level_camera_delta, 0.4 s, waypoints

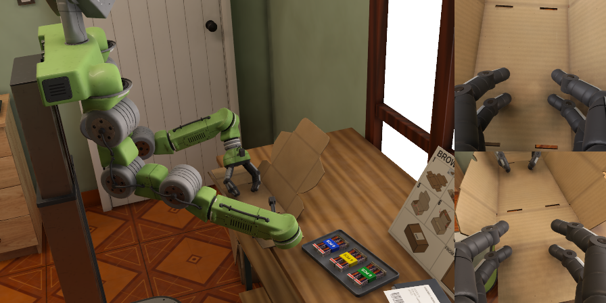R 42 1027 1452, -15 50 85, 99 0 17, 51, tips 18 -33 146, 18 33 146, -18 33 147, -18 -33 146. L -25 1034 1679, 20 82 -54, -94 0 -34, 50, tips 18 33 147, 18 -33 147, -18 -33 147, -18 32 146. Base. Camera 1842, -4 46 89, 100 8 0

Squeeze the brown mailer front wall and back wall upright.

R507500489500500500520t500490500i500510500m500510500r500490500 L499509500500500501499t500500500i500500500m500499500r500494500 B500500499
